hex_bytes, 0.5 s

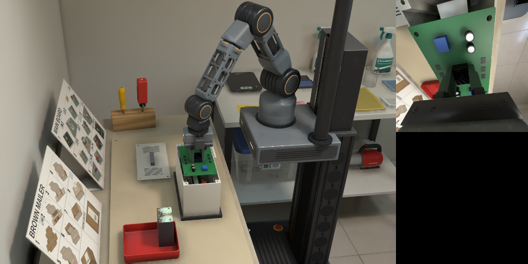R 15 937 1375, 0 100 -1, 99 1 14, 27. Base. Camera 1920, 1 52 85, 100 -2 0

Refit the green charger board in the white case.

8057FF87F800800800FFE800800800
